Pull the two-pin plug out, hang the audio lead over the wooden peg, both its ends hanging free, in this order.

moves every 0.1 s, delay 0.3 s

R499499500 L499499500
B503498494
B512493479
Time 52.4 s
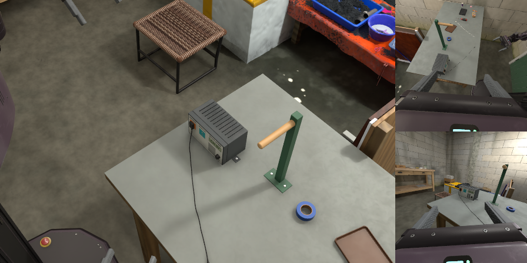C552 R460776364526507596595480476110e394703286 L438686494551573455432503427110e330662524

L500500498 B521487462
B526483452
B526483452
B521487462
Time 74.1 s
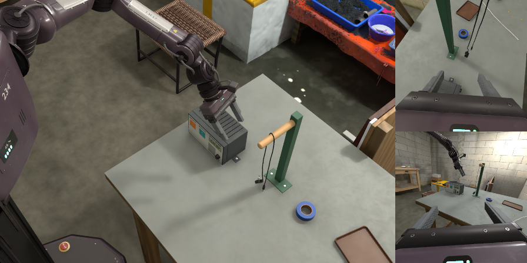C552 R464776338542507590589480460110e386702273 L529772462547582466442500419080e434682513

hold
hold
hold
hold
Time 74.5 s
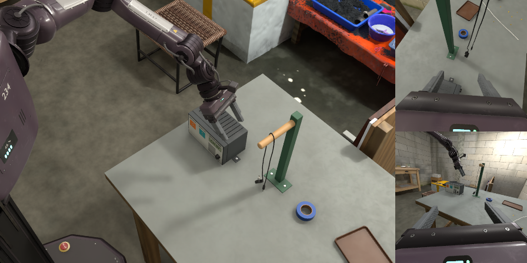C552 R464776338542507590589480460110e386702273 L529772462547582466442500419080e434682513

done
